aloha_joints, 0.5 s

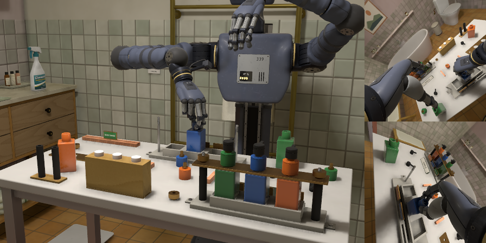R joints 90 53 -87 111 78 -58 24, 539 -148 969, -1 2 -100, 80 60 0, 17, tips 15 30 124, 24 63 126, 6 63 125, -10 43 56, -22 42 51. L joints 116 17 -77 84 85 -88 49, 545 -18 1213, 0 0 -100, -94 34 0, 96, tips 15 12 123, 21 -106 124, 4 -106 125, -13 -107 122, -28 -104 102. Torso joints 643. Base. Camera 1753 72 1277, -95 -21 -24, -21 98 0
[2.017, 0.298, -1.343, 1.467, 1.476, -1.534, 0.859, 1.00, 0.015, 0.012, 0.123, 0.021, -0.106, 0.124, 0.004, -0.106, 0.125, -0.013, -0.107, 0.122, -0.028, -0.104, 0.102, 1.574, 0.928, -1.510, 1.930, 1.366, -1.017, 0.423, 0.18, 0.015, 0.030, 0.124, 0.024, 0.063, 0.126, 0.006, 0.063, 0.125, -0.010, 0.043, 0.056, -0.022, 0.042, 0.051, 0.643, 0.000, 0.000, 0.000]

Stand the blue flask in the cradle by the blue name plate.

[2.017, 0.298, -1.343, 1.467, 1.476, -1.534, 0.859, 1.00, 0.015, 0.012, 0.123, 0.021, -0.106, 0.124, 0.004, -0.106, 0.125, -0.013, -0.107, 0.122, -0.028, -0.104, 0.102, 1.573, 0.927, -1.510, 1.929, 1.366, -1.018, 0.422, 0.30, 0.015, 0.024, 0.125, 0.024, 0.070, 0.126, 0.006, 0.070, 0.125, -0.010, 0.042, 0.058, -0.021, 0.041, 0.051, 0.643, 0.000, 0.000, 0.000]
